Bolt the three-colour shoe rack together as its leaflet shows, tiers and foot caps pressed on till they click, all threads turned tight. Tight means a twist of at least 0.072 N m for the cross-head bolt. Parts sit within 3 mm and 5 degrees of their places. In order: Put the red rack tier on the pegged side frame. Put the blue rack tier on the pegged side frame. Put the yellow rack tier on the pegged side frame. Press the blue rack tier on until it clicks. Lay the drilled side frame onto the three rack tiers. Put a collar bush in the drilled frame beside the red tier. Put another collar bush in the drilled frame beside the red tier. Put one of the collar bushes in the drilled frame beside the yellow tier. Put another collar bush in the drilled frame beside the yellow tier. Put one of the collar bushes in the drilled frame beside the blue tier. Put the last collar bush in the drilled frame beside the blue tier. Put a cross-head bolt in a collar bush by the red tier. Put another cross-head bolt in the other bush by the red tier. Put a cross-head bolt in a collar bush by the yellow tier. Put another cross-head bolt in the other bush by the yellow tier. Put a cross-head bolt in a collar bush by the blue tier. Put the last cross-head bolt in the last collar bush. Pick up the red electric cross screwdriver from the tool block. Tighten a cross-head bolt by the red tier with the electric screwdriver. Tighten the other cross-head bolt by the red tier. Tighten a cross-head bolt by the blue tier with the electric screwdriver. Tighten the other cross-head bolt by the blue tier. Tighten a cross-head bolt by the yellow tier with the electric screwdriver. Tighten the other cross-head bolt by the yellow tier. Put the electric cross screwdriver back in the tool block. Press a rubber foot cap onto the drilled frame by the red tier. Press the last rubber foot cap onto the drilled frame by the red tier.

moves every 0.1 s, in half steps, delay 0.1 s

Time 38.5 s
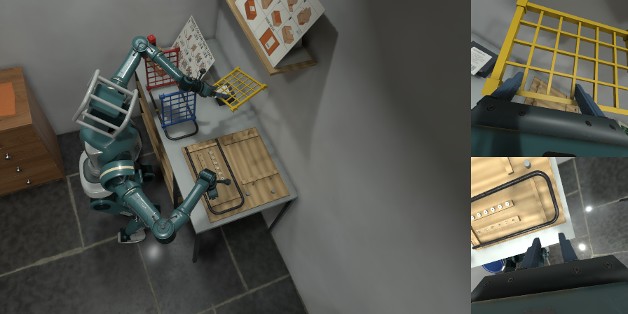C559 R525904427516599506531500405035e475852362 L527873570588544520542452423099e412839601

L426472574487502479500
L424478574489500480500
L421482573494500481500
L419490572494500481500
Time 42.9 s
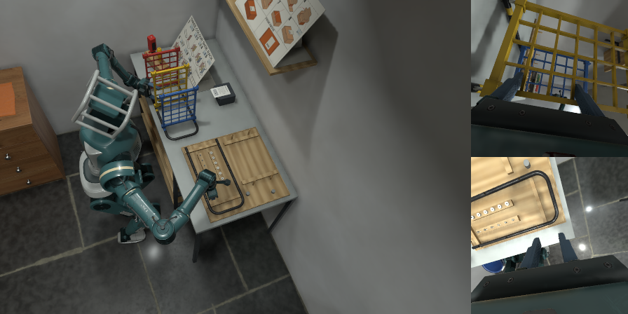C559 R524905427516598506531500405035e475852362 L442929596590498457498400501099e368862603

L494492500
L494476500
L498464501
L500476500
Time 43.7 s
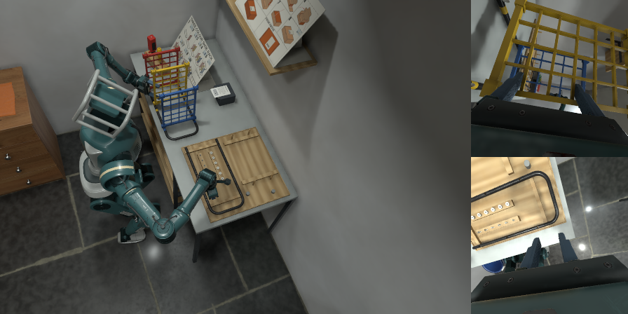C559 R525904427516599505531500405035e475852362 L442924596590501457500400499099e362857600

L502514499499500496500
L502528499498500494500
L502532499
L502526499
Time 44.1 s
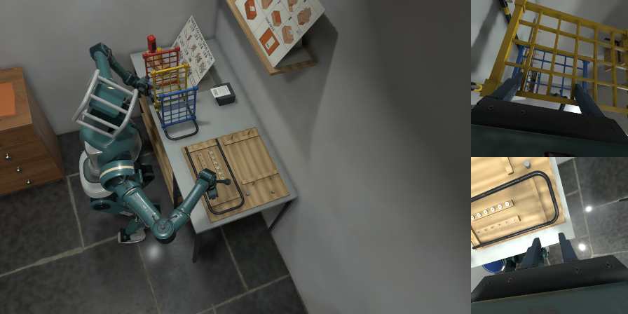C559 R525904428516599505531500405035e475852362 L442928596590498457498400500099e365860602

L499520498
L499526498500500500500
hold
hold
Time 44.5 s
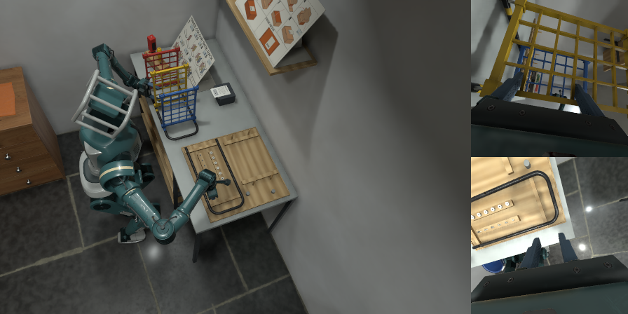C559 R524904427516598506531500405035e475852362 L442929596590496457497400502099e368862603

hold
hold
L499510498
L499492496
L497476499
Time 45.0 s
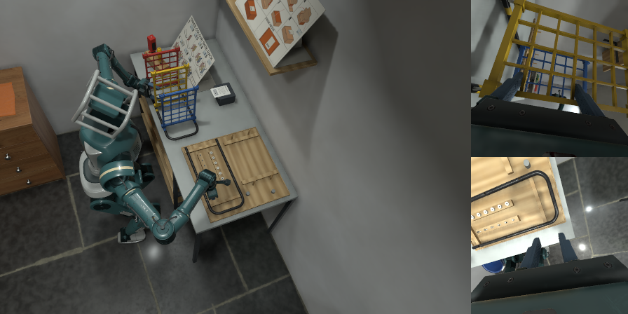C559 R524905427516599506531500405035e475852362 L442929596590497457497400502099e368862603

L497464499
L499476498
L500492500
hold
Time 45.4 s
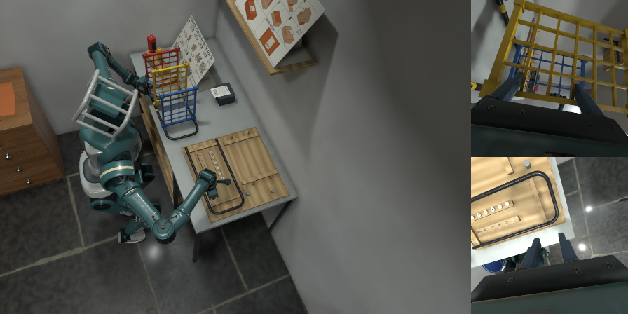C559 R525904427516599505531500405035e475852362 L442925596590498457498400500099e363858601

L500498500
L500500500
L501514502499498498500
L499526504499498496500
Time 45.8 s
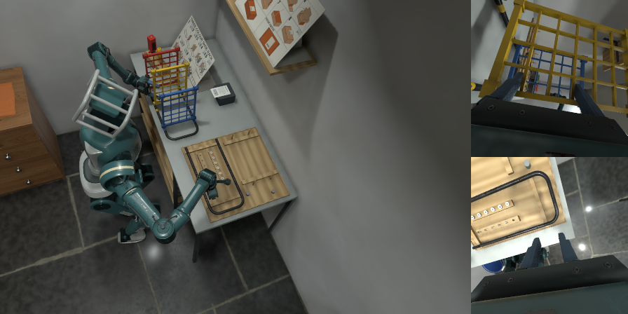C559 R524904427516599505531500405035e475852362 L442925596590498457498400501099e363858601

L499530503
L500526500
L500520500
L501518502
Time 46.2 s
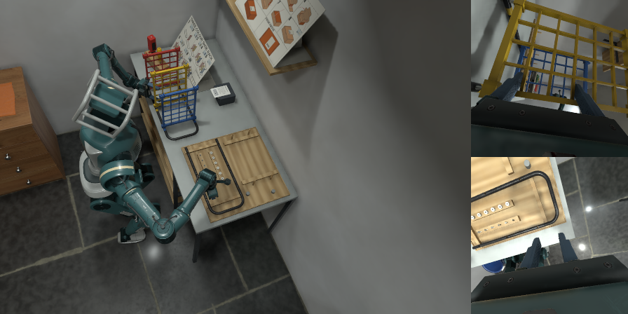C559 R524904427516599505531500405035e475852362 L442931596590496457496400501099e369863603

L501512502
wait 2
L501506502501500502500
L501512502500500506500
L501516502499500509500
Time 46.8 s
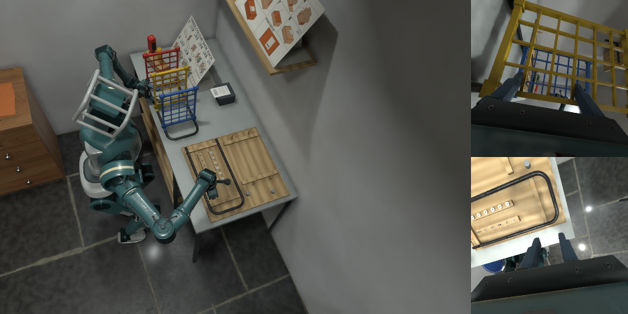C559 R524904427516599505531500405035e475852362 L442933596590496457497400502099e371864604

L501520502499498511500
L501526502498498513500
L501530502499500515500
hold
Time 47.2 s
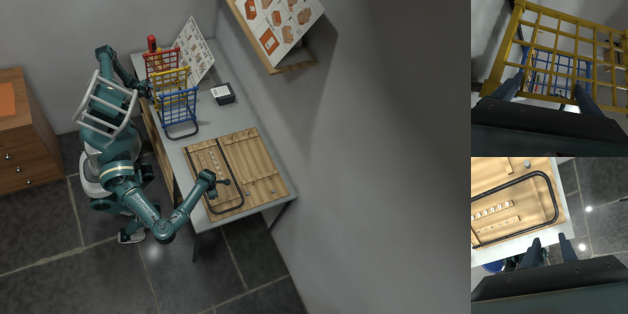C559 R524904427516598506531500405035e475852362 L442933596590497457498400502099e371864604

hold
L499516503500500506500
L499504503502500499511
L501502502501500497500
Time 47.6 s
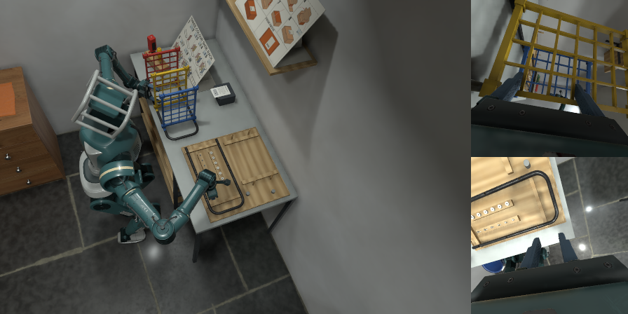C559 R524905427516599506531500405035e475852362 L442933596590497457498400502099e371864604

L501500502
hold
L494500502
L478502510
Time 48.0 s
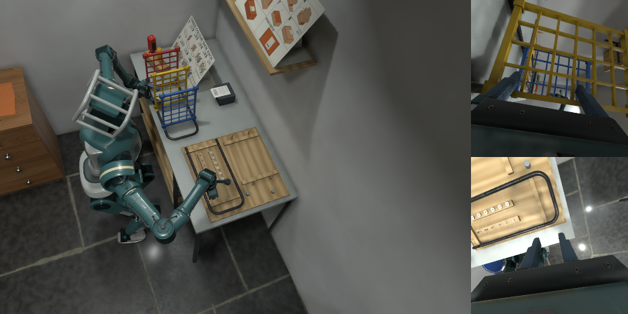C559 R525904427516599505531500405035e475852362 L442933596590496457497400502110e371864604

L458502520
L449494524498498501500
L451482525496496499500
L458450527490492501500
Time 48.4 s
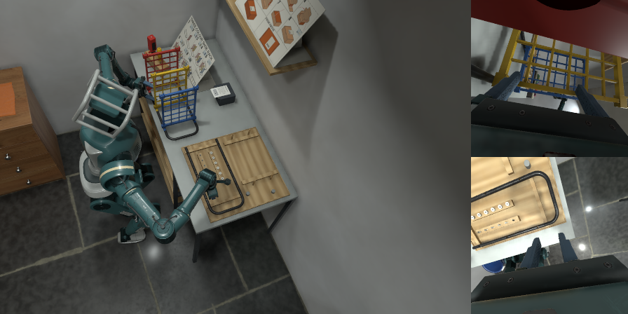C559 R525904428516599505531500405035e475852362 L432931601591496458497400503110e368862603

L467420526485488501500e445438476
L478396522483486499500e436426467
L491388516483488499500e435426459
L501384510487488500500
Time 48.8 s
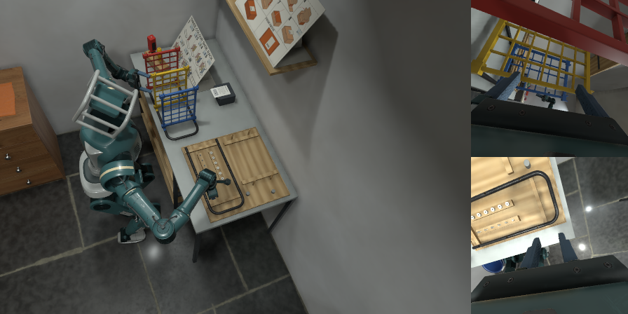C559 R525904427516599505531500405035e475853362 L427915606594493467497401513110e359852599

L510386503492490501500
L520388497498490501500
L531392492503490501500
L545398489508488504500e471442444
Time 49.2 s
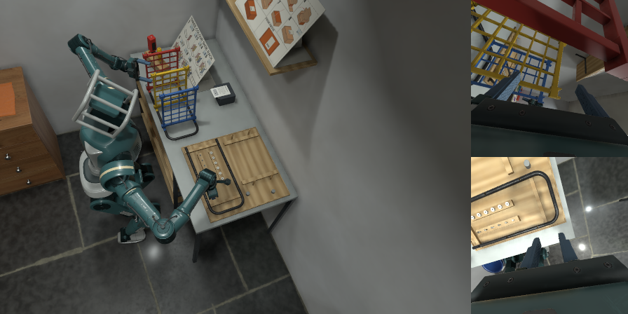C559 R524904427516599505531500405035e475852362 L431888606597493475497401516110e346832585

L558406491513486506500e476452449
L572418495522484507500e476474460
L580432500528480507500e481492475
L582446506532478506500e489506491
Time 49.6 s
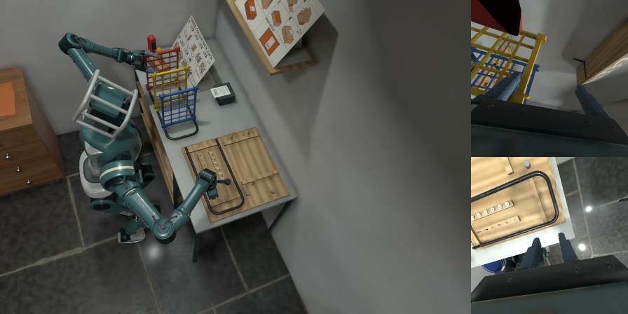C559 R525904427516599505531500405035e475852362 L446870605599501486501400502110e341826576

L577458508532478506500e496518506
L565466512534478506500
L553472518535480503460
L539474523536482500460
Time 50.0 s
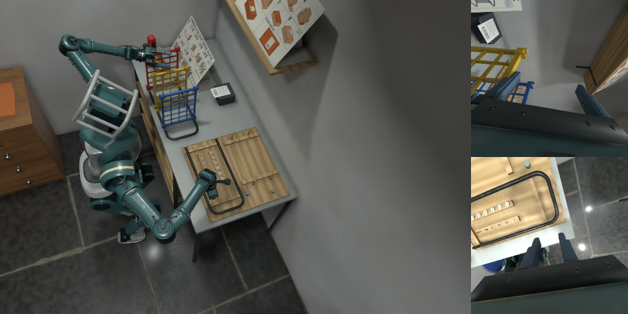C559 R525904427516599505531500405035e475852362 L460862607600506502507402479109e340831578

L527476525537482498460
L515474525538484494460
L504474524537486490460
L501476523534488488460
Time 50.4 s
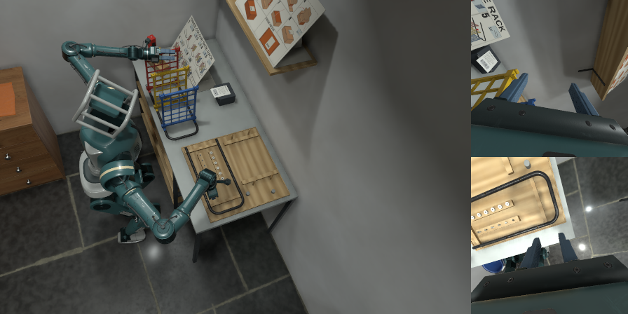C559 R524904427516599505531500405035e475852362 L464857612599500515507411455073e337848582

L503480516533490487460
L513484508532494487460
L521484499531496485460
L536486488530498488460
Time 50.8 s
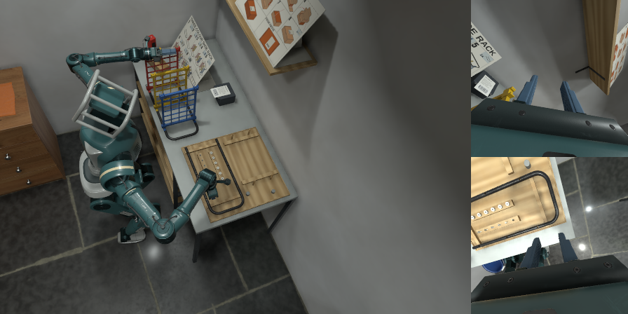C559 R524904427516599505531500405035e475852362 L466854614598489518503422437042e338866584

L554488471533500491463e560582528
L573494459534502501500e570552538
L583506451530504513500e576520544
L583520453525502525500e573484547
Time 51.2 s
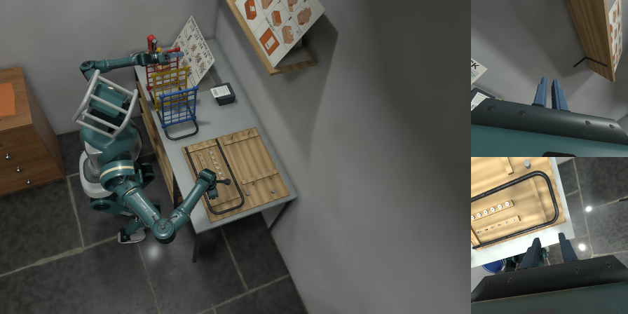C559 R524904427516599505531500405035e475852362 L478852607598483514501439421006e350883590

L572530463518496534500e558450546
L556536473510492537500e550424540
L543538477506492538500e541424533
L533538478505492539500
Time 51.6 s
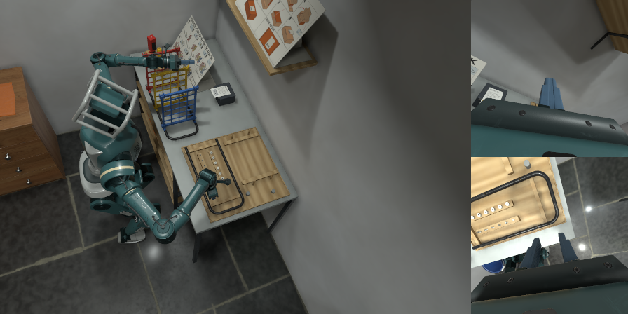C559 R524904427516599505531500405035e475852362 L492859600599505516516451414000e363875600

L523534482505492540500
L514530478505492540500
L505528477505496540500
L497526473506500538500
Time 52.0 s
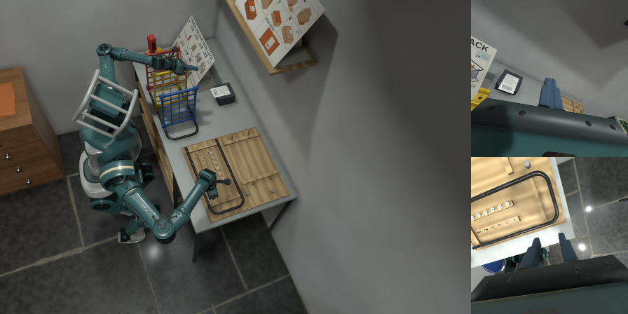C559 R524904427516599505531500405035e475852362 L496866595592532522534461414000e373862604

L490522472506502538500
L485518467507506540500
L479516463505510539500
L475516462505512539500
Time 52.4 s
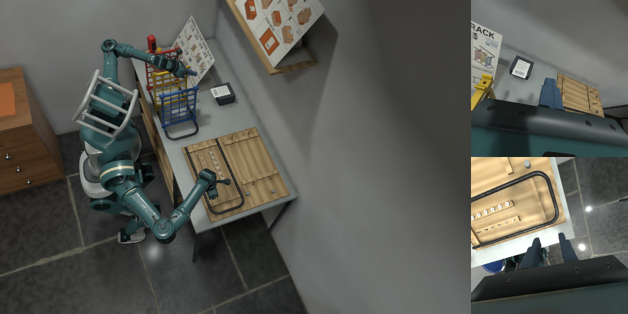C559 R525904427516599505531500405035e475852362 L494870589581555521540476411000e380855605

L470512462506514536500
L468510460506518536500
L464510457505520534500
L461508458505520534500
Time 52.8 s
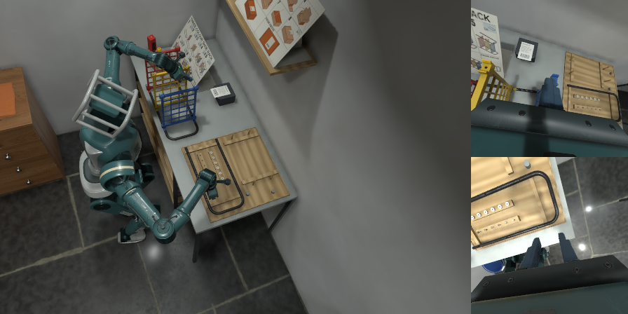C559 R524904427516599505531500405035e475852362 L486873579564576515533491406000e386848605

L459508459505522532500
L457508462502524531500
L461512465501522527500e507480496
L468518473501518521500
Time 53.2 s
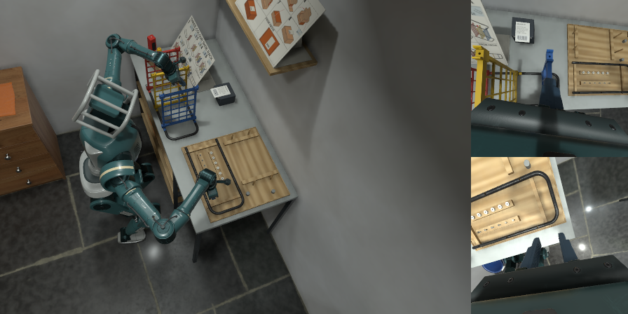C559 R524904427516599505531500405035e475852362 L478874572549587508519498402000e388845605

L482528483500510513500
L491536492500504506500
L497536499
L500530500
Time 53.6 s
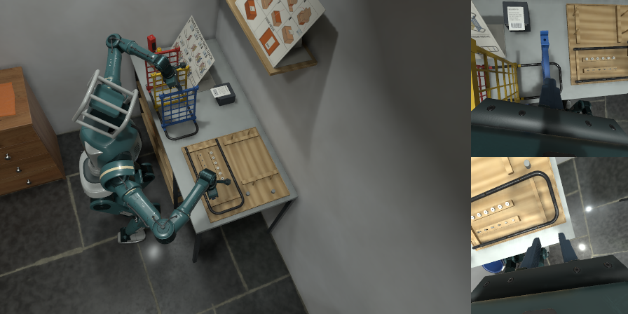C559 R525904427516599505531500405035e475852362 L475880569542590506513500401000e388844605

L500522500
L500516500
L501520502
L501522502
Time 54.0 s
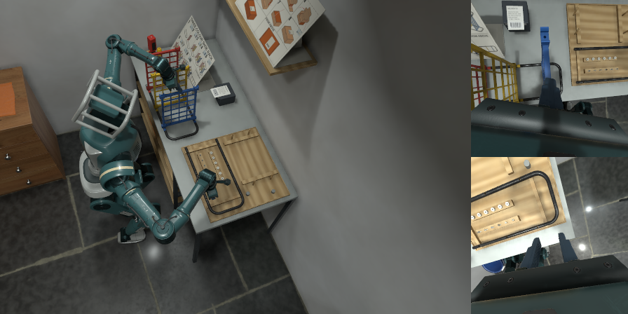C559 R524904427516598506531500405035e475852362 L475883569543590506513500401000e388846605

L500524500
L500526500
hold
hold
L500508500
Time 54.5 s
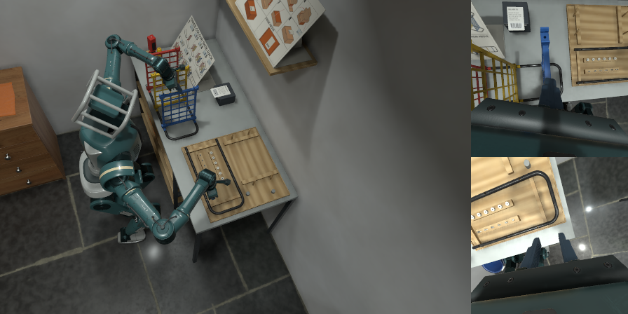C559 R524904427516598506531500405035e475852362 L475883569544589506513500401000e387846605

L500490500
L500468500
L500446500500502500536
R499500496499500498500 L501444496
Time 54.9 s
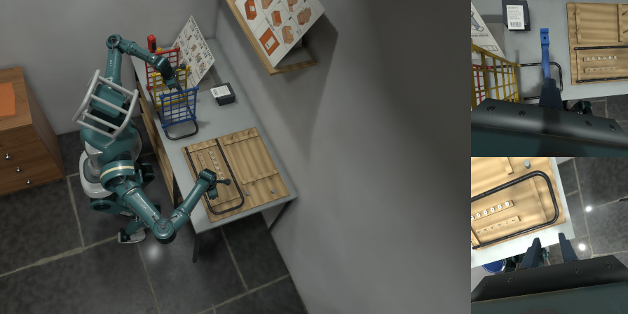C559 R525905428516599505531500405035e475853362 L475880569542590506513500401000e388845605

R500502494501500497500 L501452491498506501500
R495506485503500495500 L503474478496514501500e506476494
R491508473503502490500 L507496464494522502500e509480495
R488512464506502487500 L511518450492530503500e518494498
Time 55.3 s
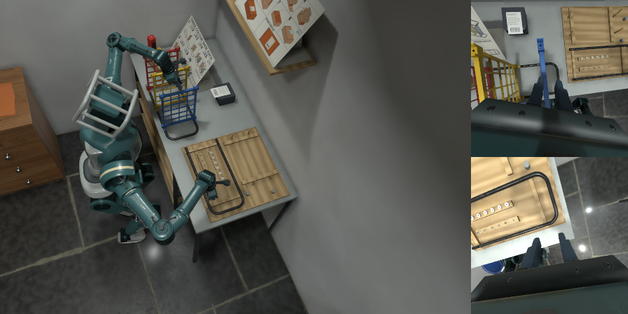C559 R524905425519598506531500405035e471854358 L475870565542591501506498400031e390840604

R486516458508500487500 L516532440491534503500e525498500
R484520459512500485500 L517542431491536503500e533494497
R485524461514500485500 L519546426493538504500e544486493
R487532462518498485500 L522552421496536508500e566476484
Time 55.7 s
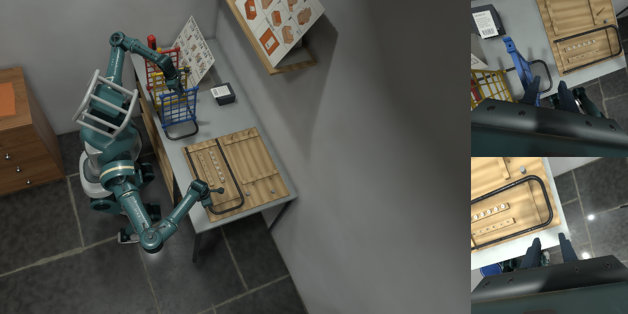C559 R521909417529595513530504405035e458858349 L478877552538591485481492402036e397838603

R494538468523498486500 L526556415501534510500
R503542478523498488500 L526560413504532511500
R513544487524498490500 L526562415508530512500
R522548497522498490500 L526564420510530511500
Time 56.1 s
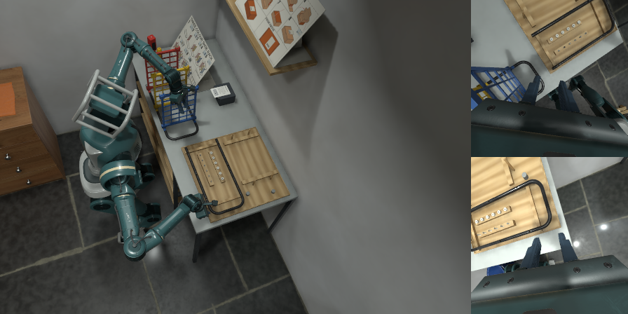C559 R520917411538588528533516407035e445862344 L484890535526594478459491409036e417833597

R530550507518498492500 L524566420513530508500e603486444
R535552516515498495500 L519570426515528508500e598490435
R539552523511500496500 L518574428516526505500e595498430
R547552526506500500500 L517580433520526504500e593508424
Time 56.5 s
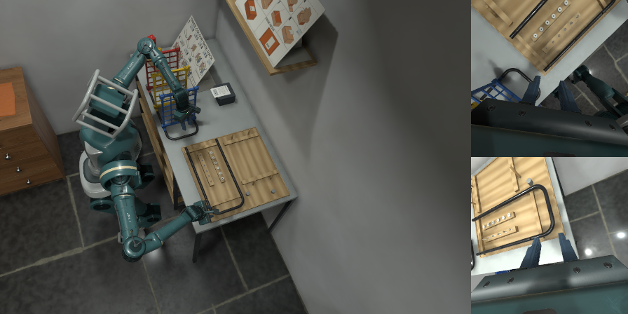C559 R526926413541582539535525410035e447862345 L488902520516597483443495418036e433831587

R553548531 L516582440522526501500e588514415
R554544535497498503500 L512582449523526501500
R551538533492496507500 L511580456523528499500
R546528529485496507500 L509574465522530497500
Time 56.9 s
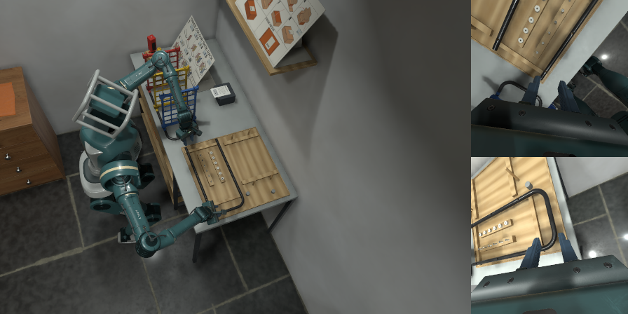C559 R536936419540582541535527410035e461863351 L491919507512599496428506431036e452833570

R541520522481494506500 L509572476522530497500
R538518519481494506500 L507570483520530497500
R537520517481494506500e555494549 L508570487516528499500e530532445
R530526515485494505500 L508562493512522498500
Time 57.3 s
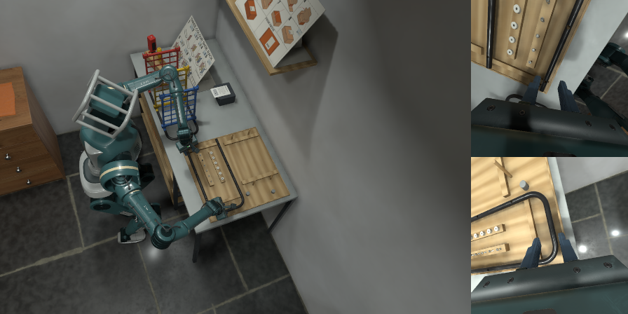C559 R546942424534589531538517409035e478863363 L493937500514598510414517453036e463842554

R523524511491496503500 L508550497508514497500
R510518505 L504528499
L502510499
hold
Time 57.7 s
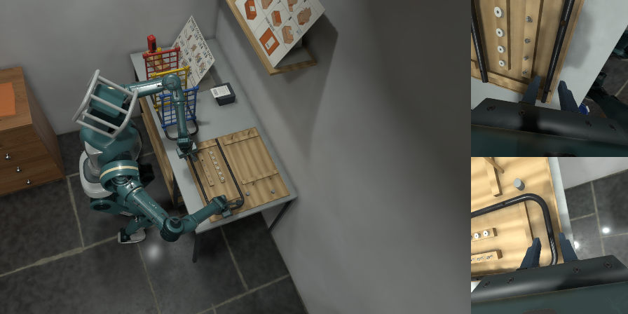C559 R550946426531592526540513409035e482864368 L494946500516598513410520461036e465846550

hold
R503518503 L503520501
R507536508499500498500 L504540501
R510544511 L507548502
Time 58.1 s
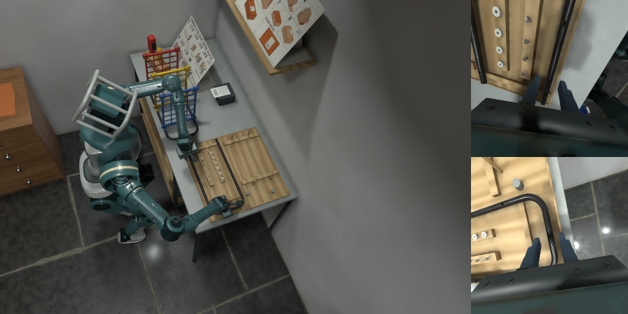C559 R551950427531591526540512409035e483865370 L494950500516598513410520461036e466849549

R512538511 L508542504e504538501
R511534509 L506536504e501546510
R509530508 L506530504
R506518506 L503518503
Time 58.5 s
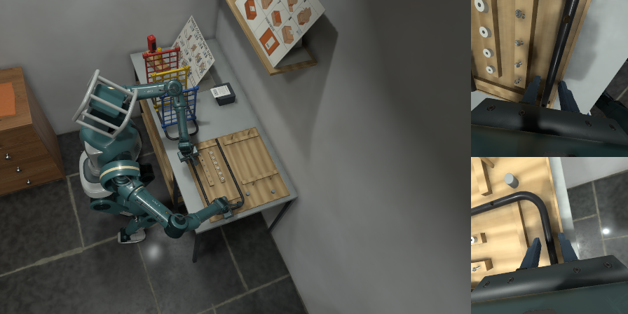C559 R553957429531591526540512409035e486869374 L496958500516598513410520461036e467858550

L501506502
hold
R500502500502500499500
hold
R500502500500500500465 L500502500501500502464
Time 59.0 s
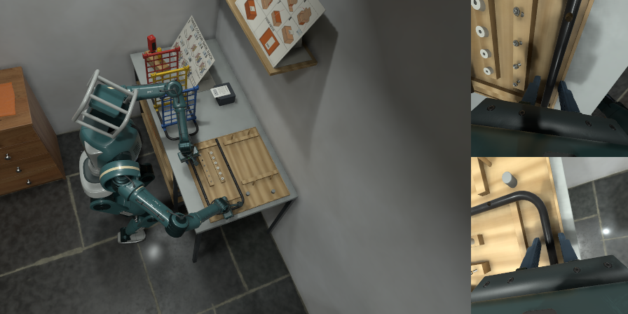C559 R553958429532591526540512409035e486869374 L496958501517598513410520461036e467858550

hold
hold
R501500502
L500500500
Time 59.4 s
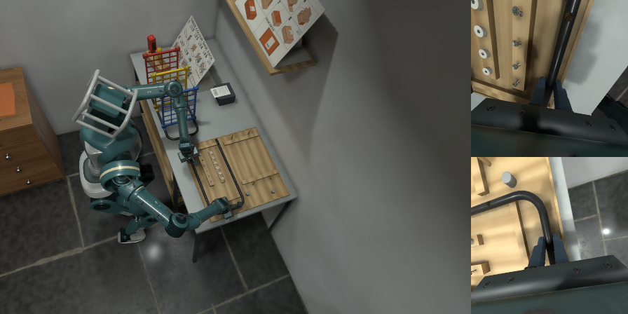C559 R553958429532591526539512409015e486869374 L496959501516598513410519461016e467858550

hold
R501496502 L500496500
R500474500 L500476500
R500450500 L500452500
R496436495500500500500 L496438495
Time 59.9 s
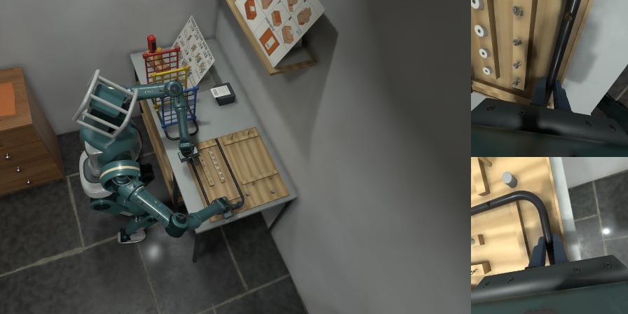C559 R554957429532591526540512409015e486868374 L496957501515598513410519461016e467857551

R491436486499500503500 L489438485498498501500
R478434467492498507500 L473440463492496507500e496464499
R464430451487496513500 L453438442487496511500
R450430441486496515500 L439434432486496513500
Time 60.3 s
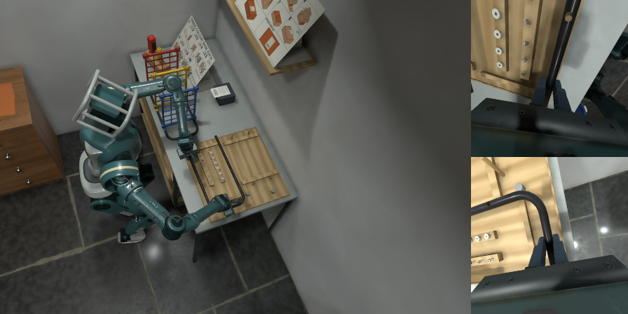C559 R550941425528593522540510409015e481861367 L492943495512599509410515459016e465848552

R442434440487496517500 L432434430484496516500
R433438440487498519500 L428432436486498520500
R428440444487498519500 L423430442486498520500e496474493
R423442452490500520500 L420426451488500521500
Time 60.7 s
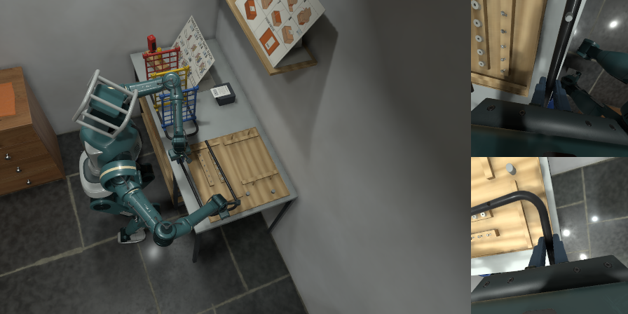C559 R540929414517597515542506409015e474857360 L479930483501600501410502456016e465845551

R416444459492500520500 L418420462490500520500
R411444469494504519500 L418416477494502519500
R409444480498506518500 L423412492496506518500
R413440498501508516500 L433406514499508517500
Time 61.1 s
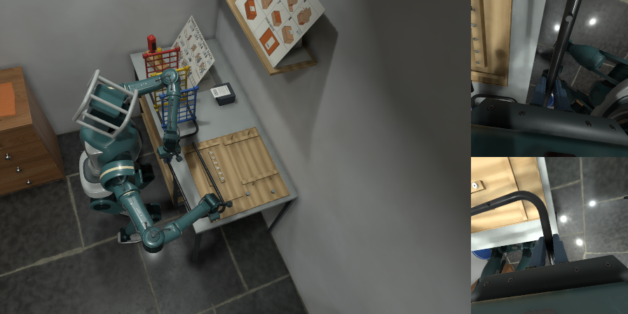C559 R520916405502600508540507408015e461857351 L460911475485599495411485457016e463837551

R420436514504508511500 L445404531502508512500e471456533
R430432530504510507500 L458406550504510507500
R440430541506512504500 L471408565506512504500
R450424551504514501500 L486414577504514501500
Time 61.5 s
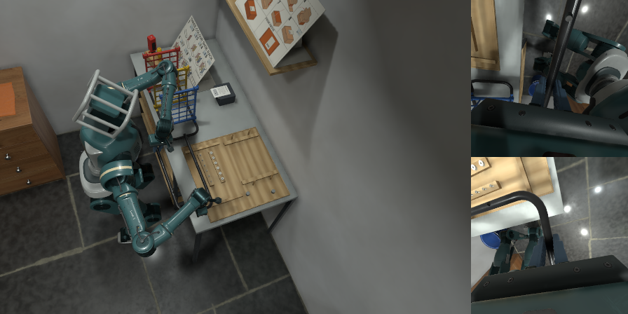C559 R505904408495599511533512407015e456857349 L450894480478598498410479462016e458830557

R459420558504514494500e511472509 L495420584504514494500
R464416563503516490500 L502428588501514491500
R469412563500516487500 L510434592499516490500
R476410565496516487500 L519446593496516487500e433506576
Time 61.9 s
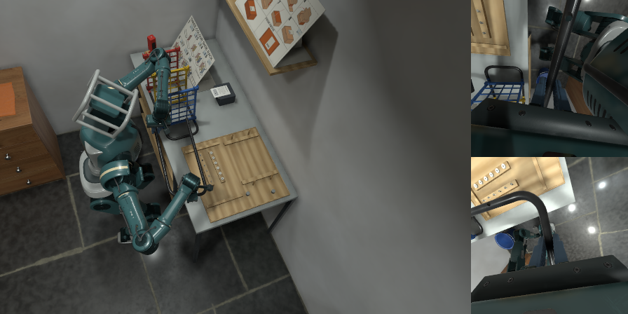C559 R496887419499599514523513404015e459852350 L449877497481598502406482472016e447826571

R483408567492518482500 L528458594494516483500e429516577
R490408569490518476500 L538474595490518478500e430534574
R497410571488518472500 L550488593488518472500e429548572
R505420577487516468500e535400583 L557500593488516470500e426554567
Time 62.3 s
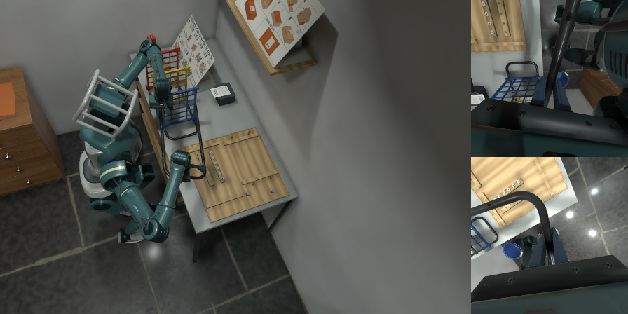C559 R491869433512599507512506401015e468838360 L455868517493600498401493486016e433830588

R510430585488512464500e528402594 L561510593489512468500e421558560
R515444594489510461500e522412602 L561516598492508463500
R516456602493506460500e515422607 L555516602494506462500
R514466609497502459500e507432609 L546514605497502461500
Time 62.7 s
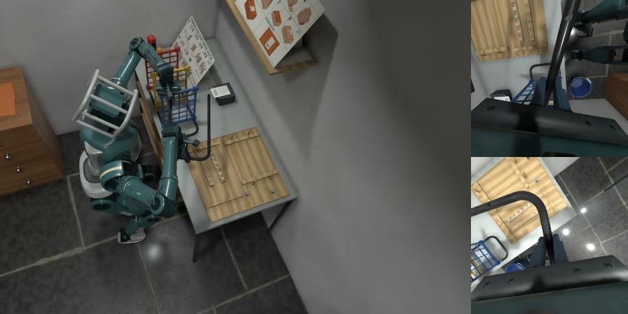C559 R494853452539592494501494400015e475814385 L468870540520597488402519496016e411845603

R511472613499498458500e502440611 L534510607499498460500
R506476616501494460500e494450612 L519506607501494460500
R500476618503490459500e485456611 L507500609503492459500
R492478619506488460500e478464609 L495496609504488461500
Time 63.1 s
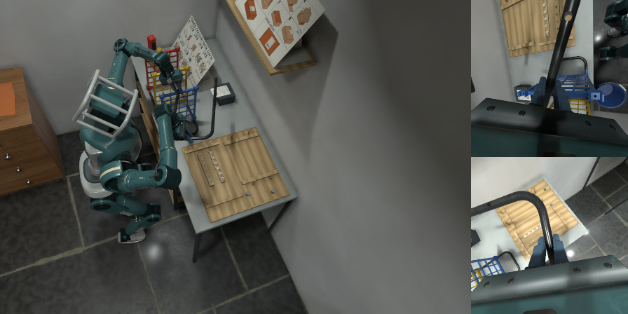C559 R495848472560579493499492400015e475805402 L474872559543589487410543494016e393853606

R485478619506486462500e475470606 L480490608507486464500
R482484620509482465500e473480600 L466490606507482466500
R482490620508478468500 L455492604507480470500
R481498618511476475500 L443494600507478478500
